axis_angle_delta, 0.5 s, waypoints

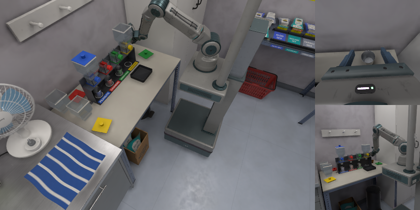R 750 -39 109, 87 0 -50, 0 -100 0, 80. Base. Camera -49 995 940, 25 -54 -80, -90 -43 0

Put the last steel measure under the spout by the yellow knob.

position: 2.2 0.2 -6.9; rotation: -0.07 0.04 -1.00 0.5
base: 0.0 0.0 0.0
